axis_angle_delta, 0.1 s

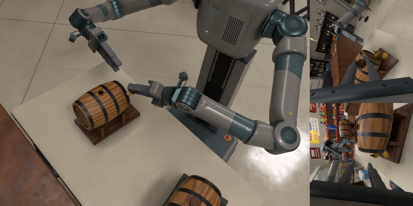R 491 -278 207, 12 91 -40, -16 -38 -91, 46. L 562 -128 234, -2 -88 -48, -52 42 -74, 32. Base. Camera 1166 328 1101, -54 -32 -78, -59 80 8

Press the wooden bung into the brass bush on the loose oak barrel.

right position: 0.0 0.0 0.0; rotation: 0.34 -0.10 0.93 0.1
left position: 3.6 -3.8 2.3; rotation: 0.21 0.89 0.40 23.6; gripper: 2.3
base: 0.0 0.0 0.0
